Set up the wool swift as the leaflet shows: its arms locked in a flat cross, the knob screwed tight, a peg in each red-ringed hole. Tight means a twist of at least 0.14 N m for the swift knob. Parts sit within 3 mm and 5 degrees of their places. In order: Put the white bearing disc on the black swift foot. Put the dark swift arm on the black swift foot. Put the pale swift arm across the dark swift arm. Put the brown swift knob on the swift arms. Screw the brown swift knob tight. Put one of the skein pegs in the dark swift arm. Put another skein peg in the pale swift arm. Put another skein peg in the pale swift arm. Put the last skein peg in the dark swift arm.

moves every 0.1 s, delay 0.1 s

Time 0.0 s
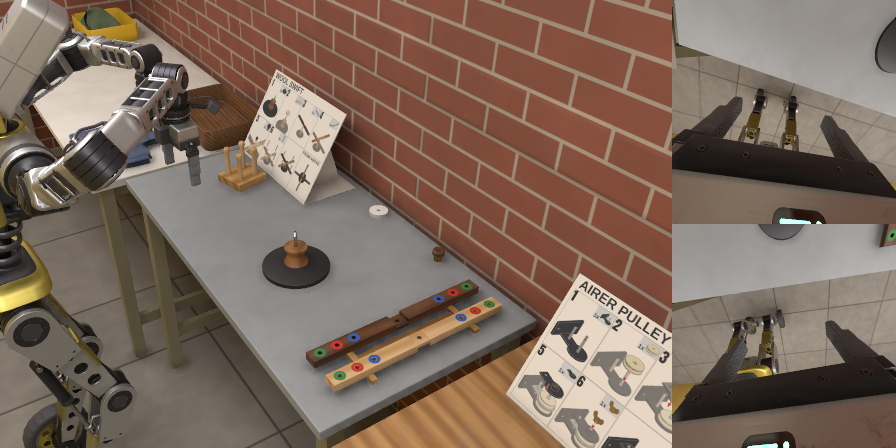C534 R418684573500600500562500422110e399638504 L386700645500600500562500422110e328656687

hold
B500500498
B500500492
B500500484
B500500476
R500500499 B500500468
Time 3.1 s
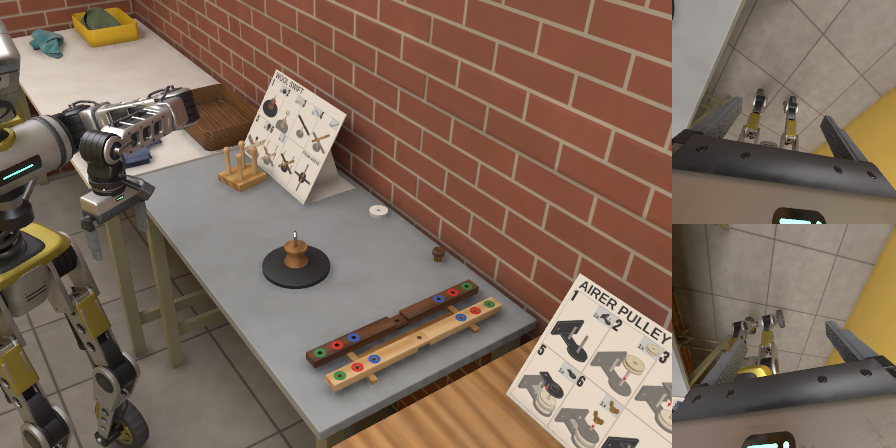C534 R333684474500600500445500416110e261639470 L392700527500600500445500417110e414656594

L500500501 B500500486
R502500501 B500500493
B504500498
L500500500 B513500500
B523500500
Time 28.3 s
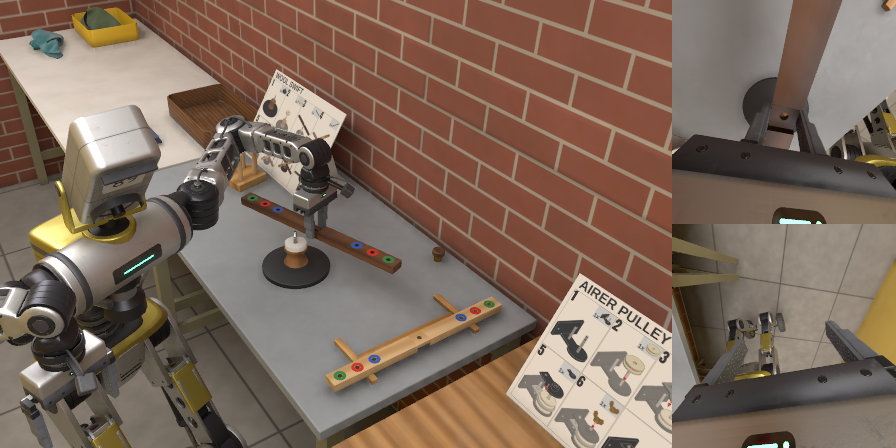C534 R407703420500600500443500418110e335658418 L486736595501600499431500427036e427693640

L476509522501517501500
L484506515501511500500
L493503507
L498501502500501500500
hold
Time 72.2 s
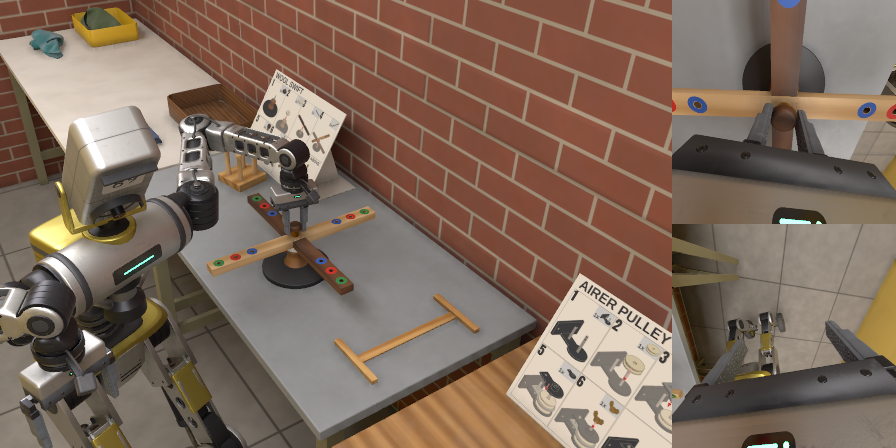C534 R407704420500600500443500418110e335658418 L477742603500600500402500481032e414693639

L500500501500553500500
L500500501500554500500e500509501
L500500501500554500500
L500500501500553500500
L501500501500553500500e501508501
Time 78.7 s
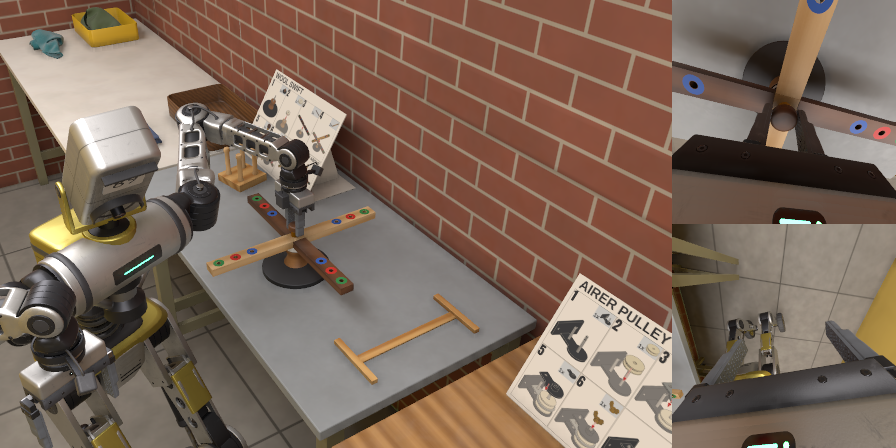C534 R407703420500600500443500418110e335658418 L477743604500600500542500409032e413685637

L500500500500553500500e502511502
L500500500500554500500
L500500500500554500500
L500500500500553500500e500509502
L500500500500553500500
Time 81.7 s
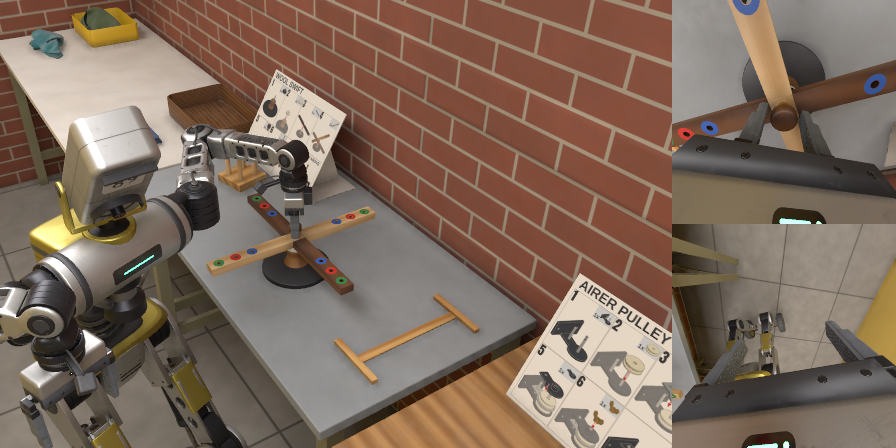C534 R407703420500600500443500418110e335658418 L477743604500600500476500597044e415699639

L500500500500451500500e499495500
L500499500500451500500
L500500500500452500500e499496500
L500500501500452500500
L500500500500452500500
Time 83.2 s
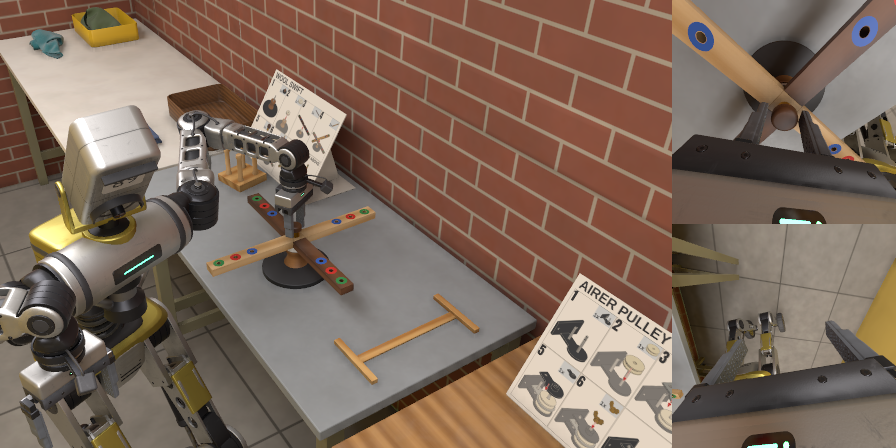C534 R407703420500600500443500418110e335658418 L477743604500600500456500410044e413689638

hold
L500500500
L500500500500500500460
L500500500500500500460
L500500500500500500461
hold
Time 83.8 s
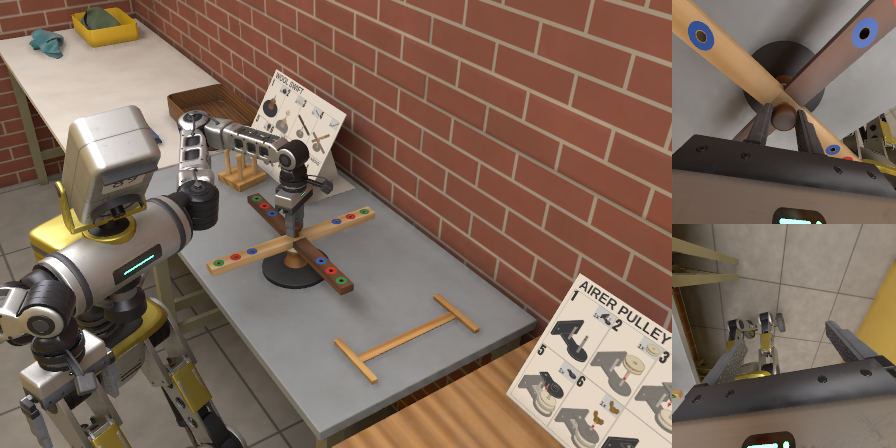C534 R407703420500600500443500418110e335658418 L477743604500600500456500410032e413689638

L500500500500504500500
L500500500500522500500
L500500500500542500500e502508501
L500500500500551500500
L500500500500552500500e502508501
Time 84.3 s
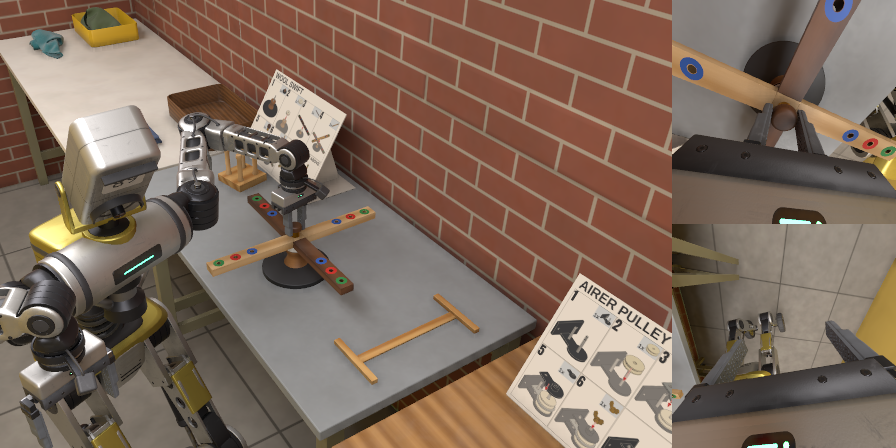C534 R407703420500600500443500418110e335658418 L477743604500600500417500444032e414692638

L500500500500552500500
L500500500500553500500e501508501
L500500500500553500500
L500500500500552500500e500507501
L500500500500552500500
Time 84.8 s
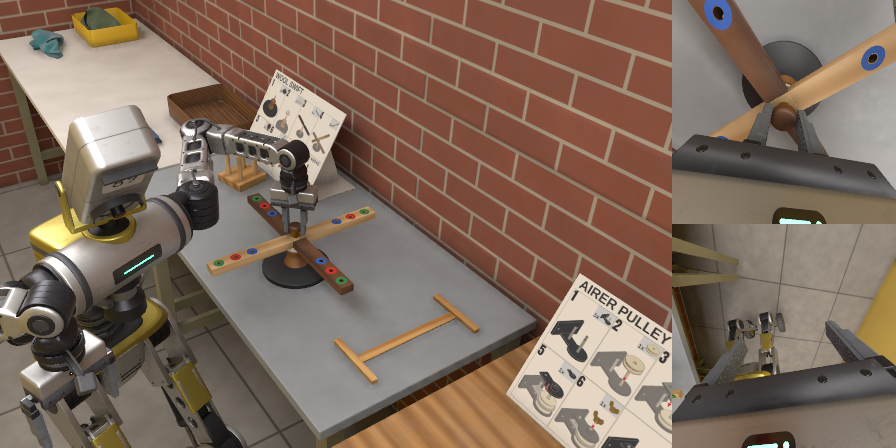C534 R407703420500600500443500418110e335658418 L477743604500600500408500538032e414695639

L500500500500551500500e502506500
L500500500500544500500
L500500500500536500500
L500500500500529500500e500506501
L500500500500523500500
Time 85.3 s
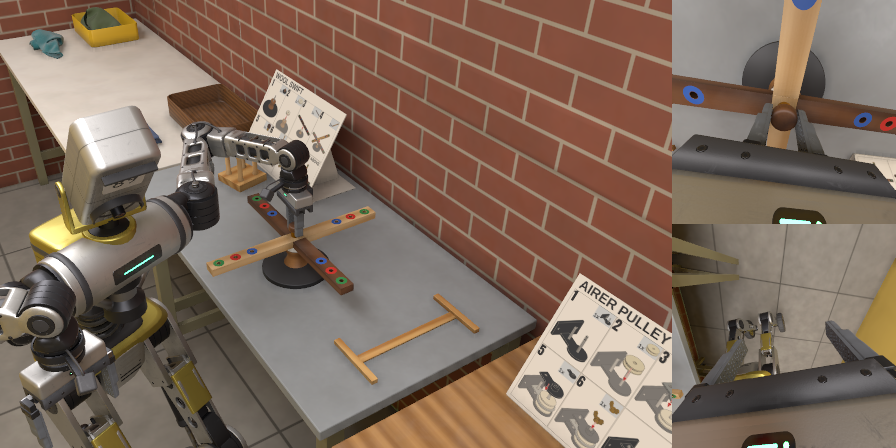C534 R407703420500600500443500418110e335658418 L477743604500600500459500591032e415698639

L500500500500519500500
L500500500500516500500
L500500500500510500500
hold
hold
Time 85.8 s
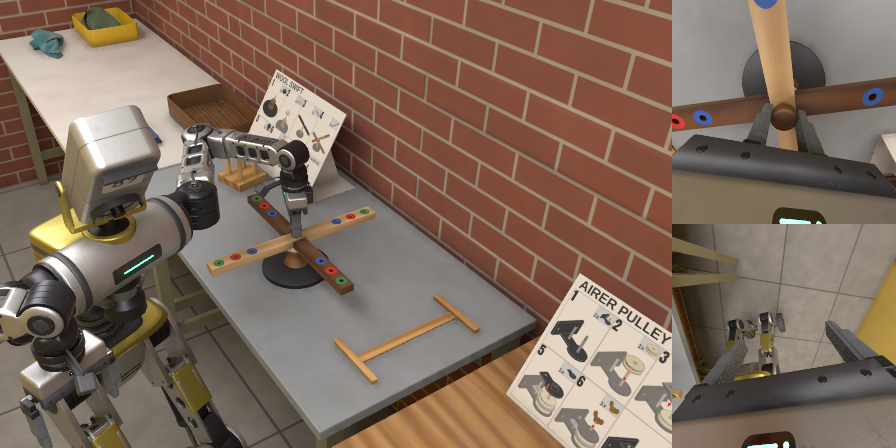C534 R407703420500600500443500418110e335658418 L477743604500600500479500598032e415699639

L499500500500502500514
hold
L500500500
hold
hold
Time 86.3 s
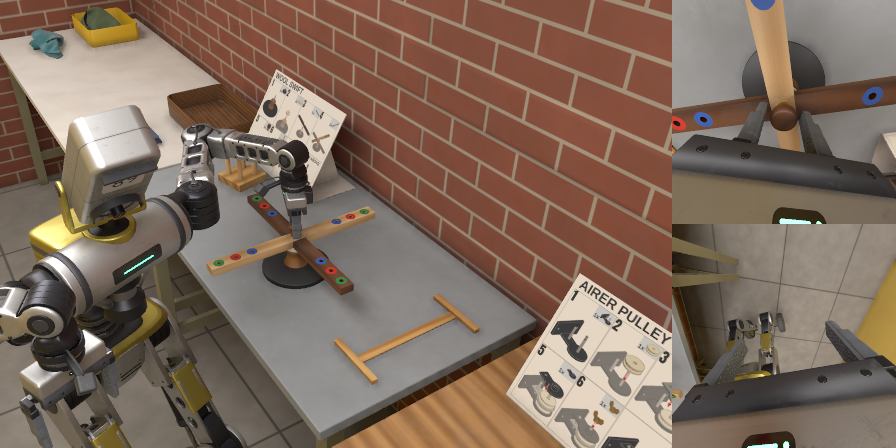C534 R407703420500600500443500418110e335658418 L477743604500600500481500598046e415699639

hold
L500492500
L500484500
L500475500
L500470500e503484500
L500474500e502485500
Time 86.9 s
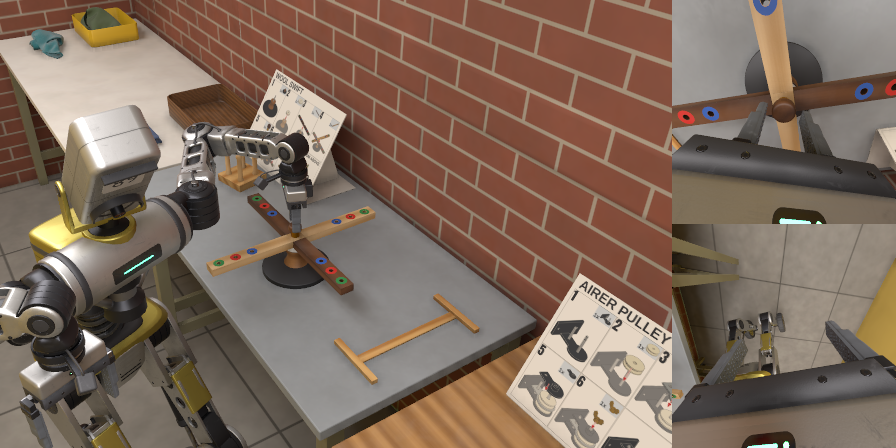C534 R407703420500600500443500418110e335658418 L477735604500600500481500598046e416695639

L500482500e503492500
L500491500
hold
L500500500
hold
B500500501
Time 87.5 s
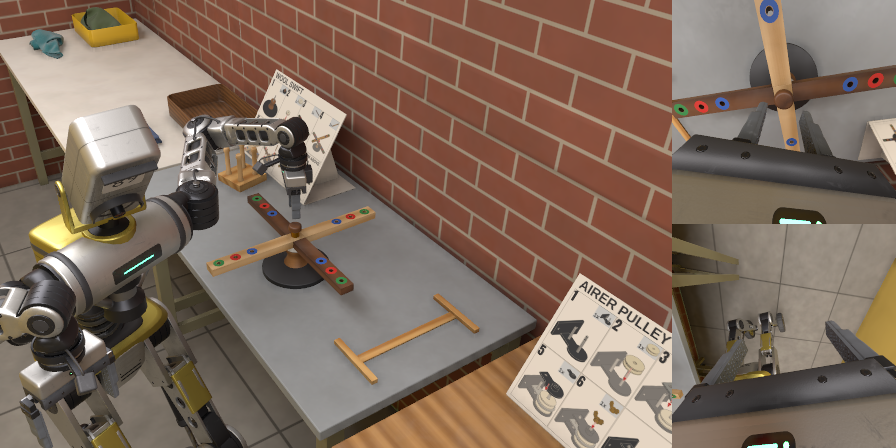C534 R407703420500600500443500418110e335658418 L477728604500600500481500598046e417693639

B498500508
B495500520
L499500501 B491500535
B488499548
R501500501 B486499558
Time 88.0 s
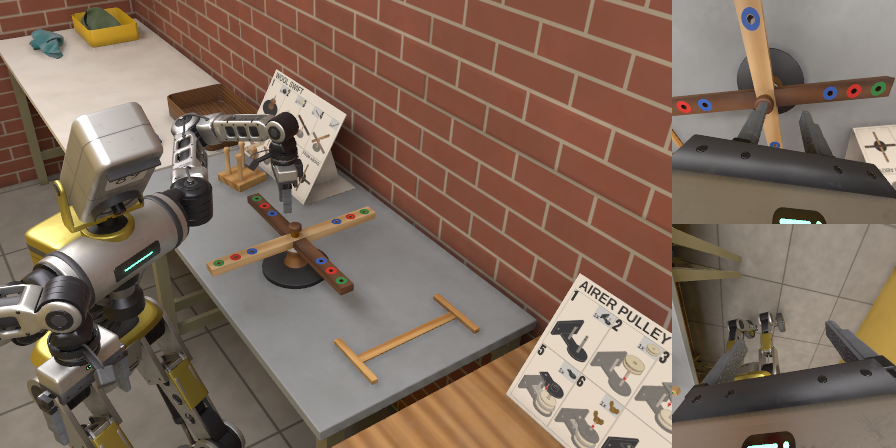C534 R414703425500600500451500413110e343658416 L466728614500600501471500596046e403693644

L499500500500499500500 B484499566
L500500501 B483499571
B483499572
B484499570
B485499565
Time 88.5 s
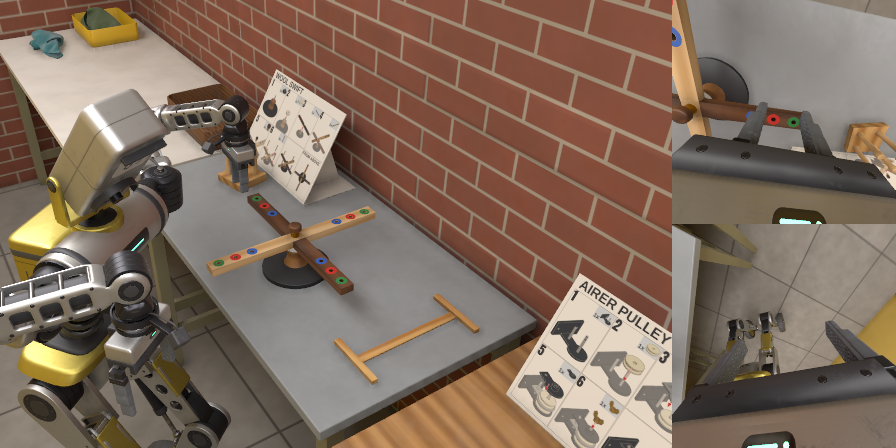C534 R432703441500600500475500403110e366658413 L432728637500600500446500584046e364693649

B486499557
B488500546
R500500499 L500500499 B492500533
L501500499 B496500519
hold
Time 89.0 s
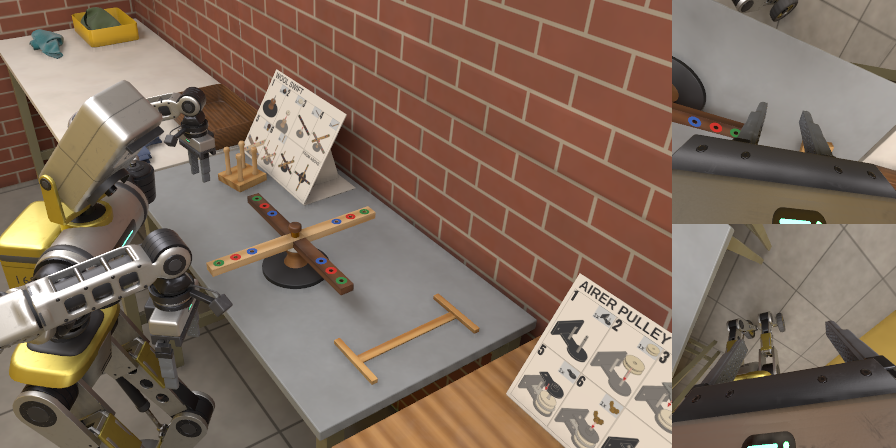C534 R440703452500600500491500400110e379658415 L409728646500600500434500575046e340693647

R500500499 L501500499500501500500
L501500500
R499500500
hold
hold
L502500509500496500497
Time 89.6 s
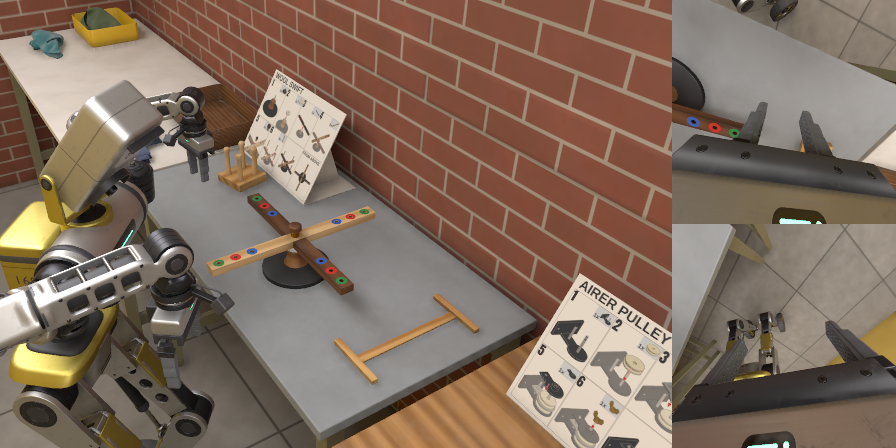C534 R440703452500600500491500400110e379658415 L410728646500600500435500576046e341693647

L506501519500492500500
L510501531500488500500e508488504
L512501541500483500500e512482505
L513501548500480500500
L515501551501480500500
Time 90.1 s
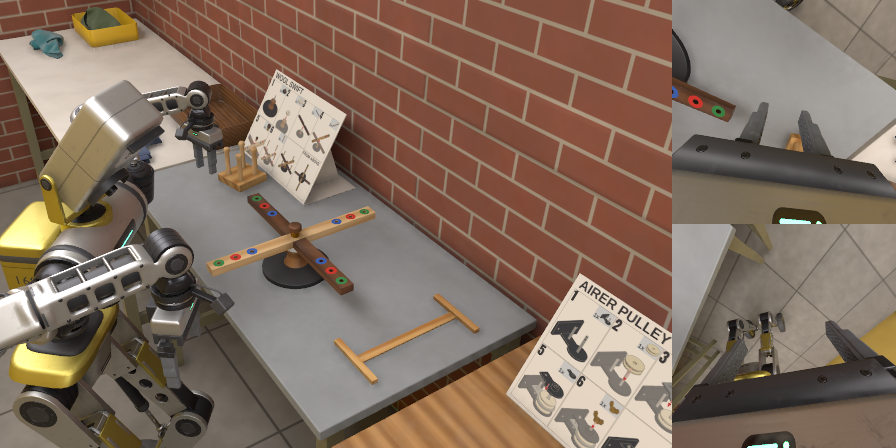C534 R440703452500600500491500400110e379658415 L414728661500600500420500559043e346687650

L516502552501479500500
L515502551501479500500
L515504551501479500500
L515506551501479499500
L514508548501480499500
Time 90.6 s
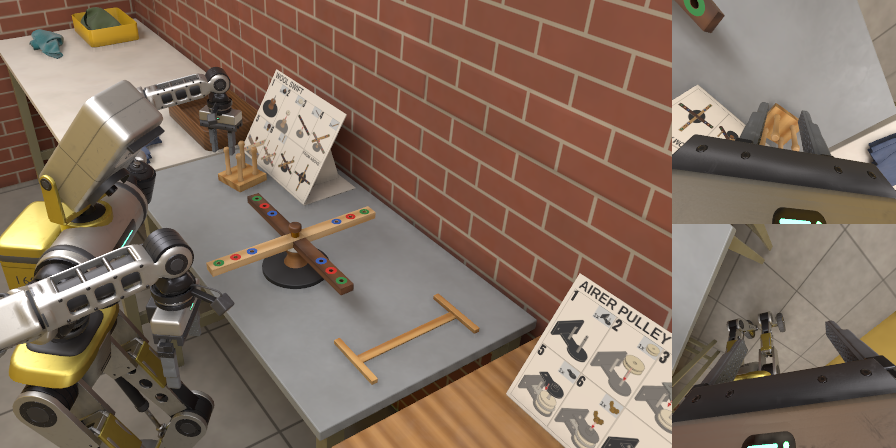C534 R440703452500600500491500400110e379658415 L422730689499600499403500524043e361687657

L513510543501483500500
L510509533501487500500
L507506522501491500500
L503502511501495500500
hold
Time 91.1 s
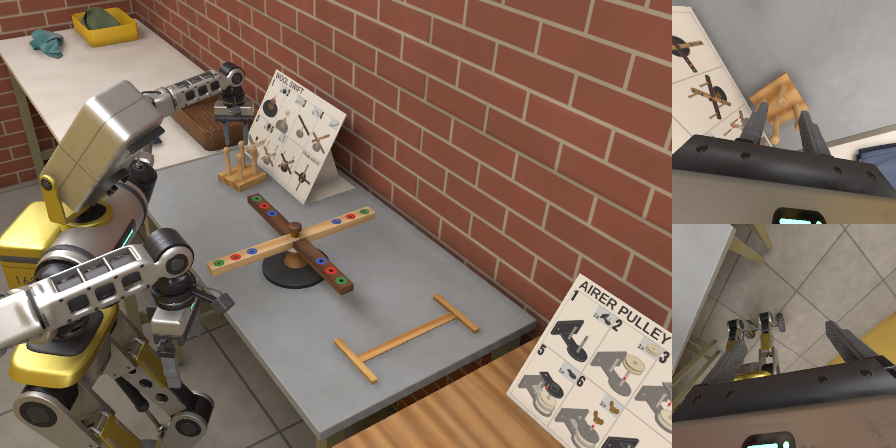C534 R440703452500600500491500400110e379658415 L428734707500600500400500499043e374689660

hold
hold
hold
L500507500
L500514499
L500520499
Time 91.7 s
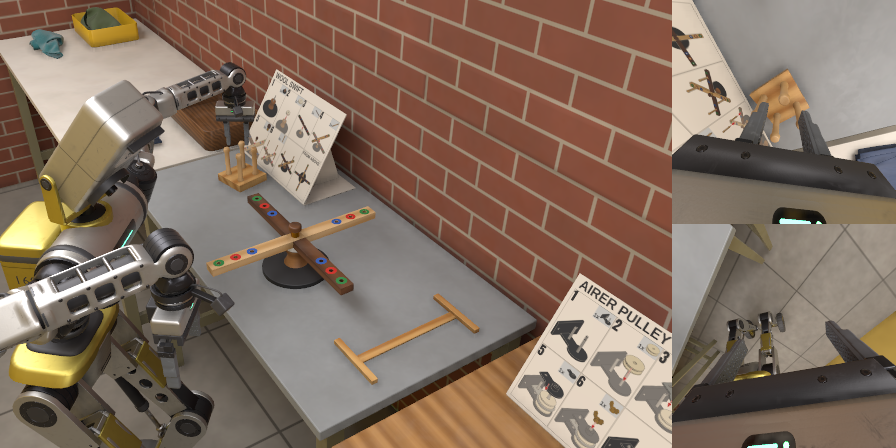C534 R440703452500600500491500400110e379658415 L428736707500600500400500498043e373689660

L500524498
L500524499
L500522500
L500517500
L500511500
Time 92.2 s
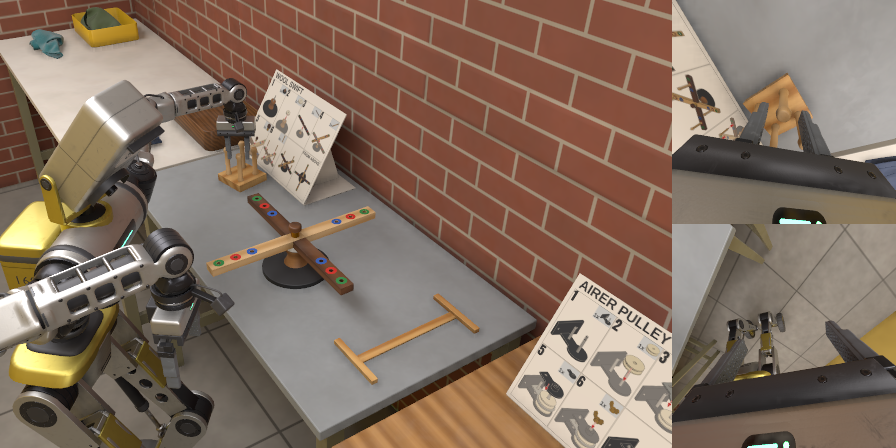C534 R440703452500600500491500400110e379658415 L427748707500600500400500498043e372690660

hold
hold
L500500500
hold
L500500500500500500460
L500500500500500500460
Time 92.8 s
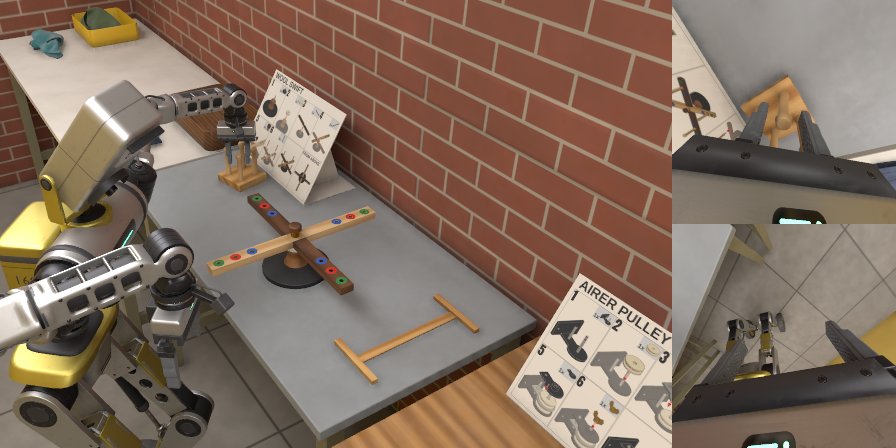C534 R440703452500600500491500400110e379658415 L428750707500600500400500498042e373690660

L500500500500500500471
hold
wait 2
L500491500
L501480499
L505469493
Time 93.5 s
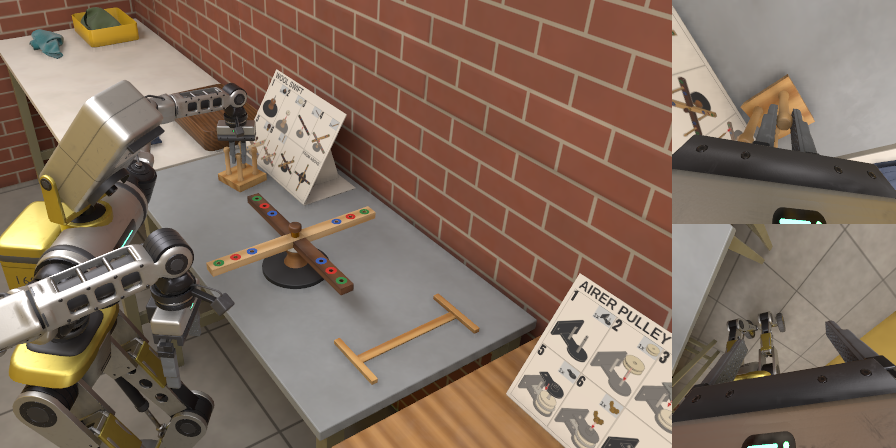C534 R440703452500600500491500400110e379658415 L428747707500600500400500498019e372690660

L511464485
L520471473
L529483463
L533491458
L533494457
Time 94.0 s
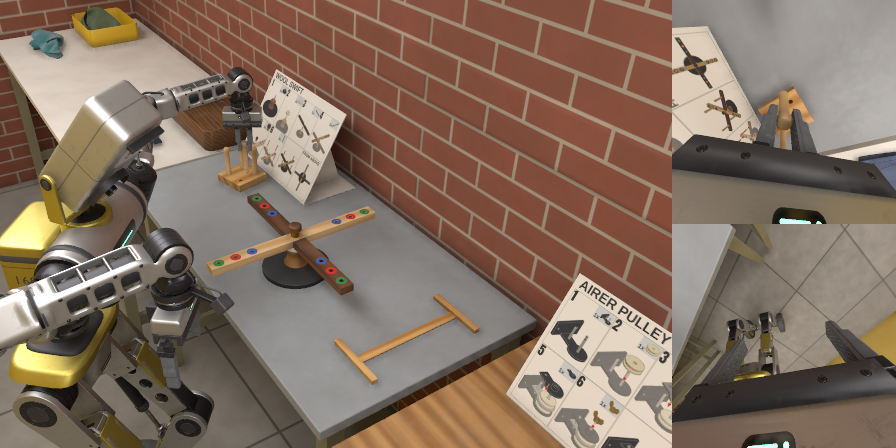C534 R440703452500600500491500400110e379658415 L438733693500600501400500498019e375689661

L533497456
L533500456
L531503456
L530502456
L527495454
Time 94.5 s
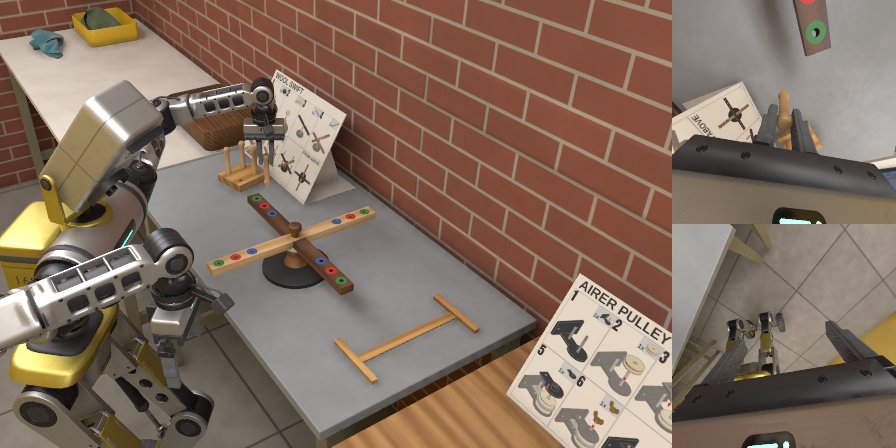C534 R440703452500600500491500400110e379658415 L455733669500600501400500498019e387694662

L524488453
L521482454
L519480456
Re500500500 L515483463e530505493
Re500500500 L512487470e521495494
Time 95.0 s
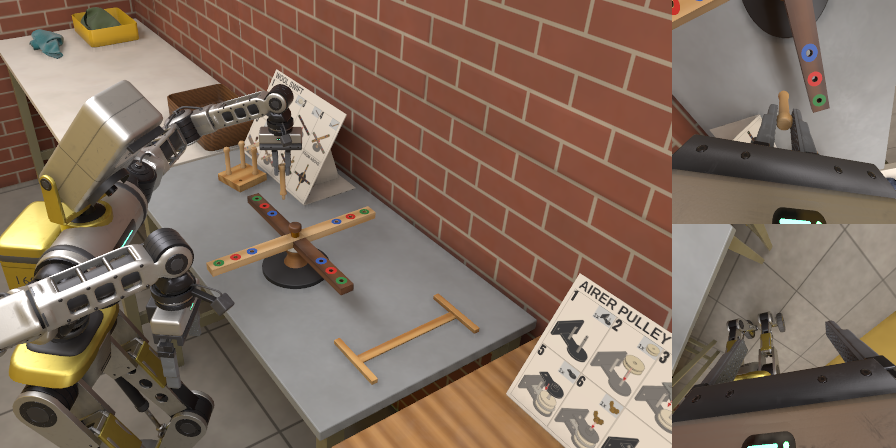C534 R440703452500600500491500400110e379658415 L468725645500600501400500498019e405699659

Re500500500 L511488475e517490495
Re500500500 L512487472e519488493
L516484463e525486489
L519482456e532483484
L520483453e533483481
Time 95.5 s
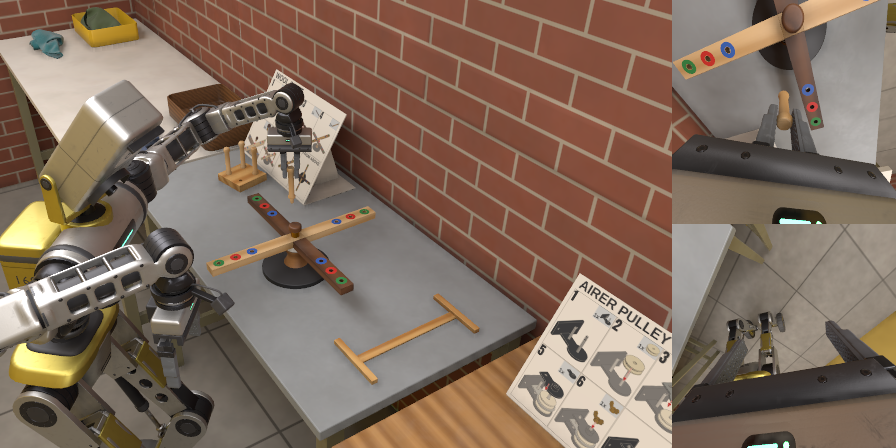C534 R440703452500600500491500400110e379658415 L474718630500600500400500498019e414694655

L520486452e531483479
L521492450e530481476
L521498450e526478475
L521503450e524479473
L521507451499500499500e525486471
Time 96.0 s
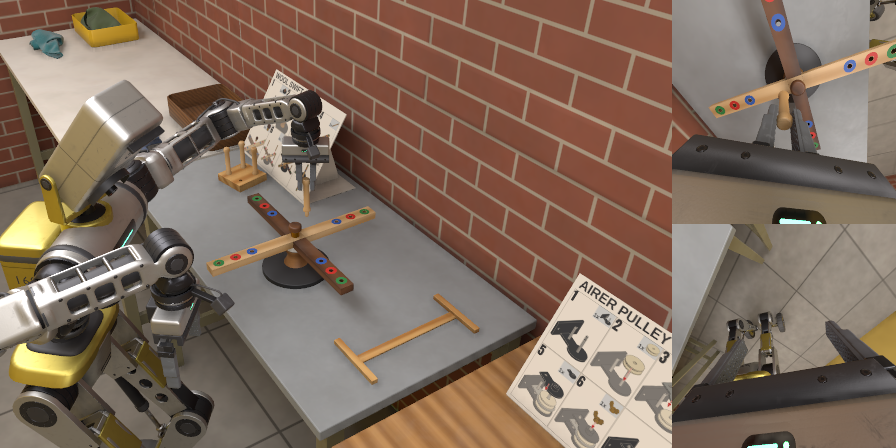C534 R440703452500600500491500400110e379658415 L486712600499600501400499498019e435681640

L521511451e526494469
L520514453
L519513455
L517511460
L512508471
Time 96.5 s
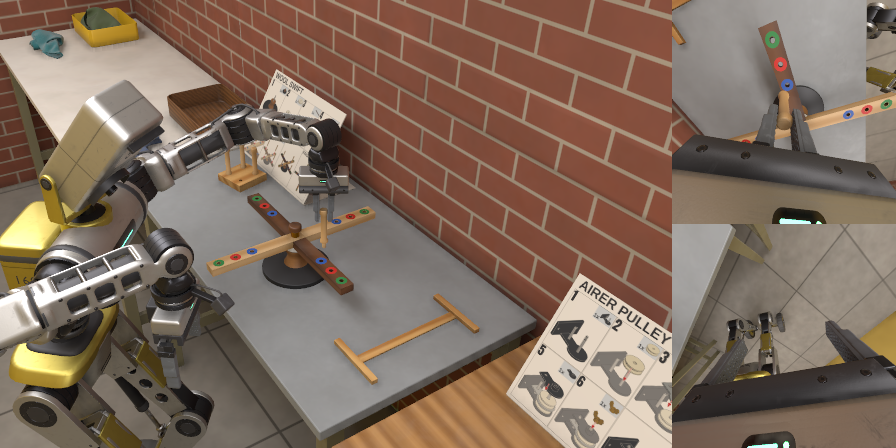C534 R440703452500600500491500400110e379658415 L497718575500600500400500498019e448680622

L507505483
L503502493
hold
hold
hold
L500500500
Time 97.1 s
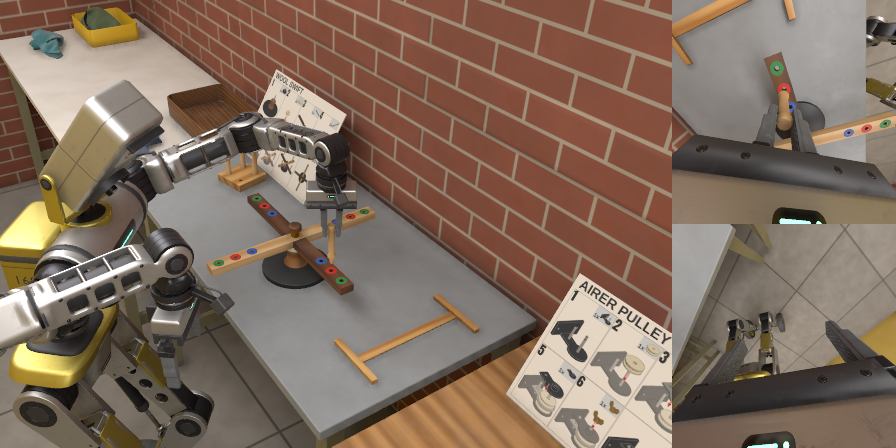C534 R440703452500600500491500400110e379658415 L500720568500600500400500498019e450680618

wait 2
L500501500
L500503500
L500505500
L499506501
L499506501
L500505500
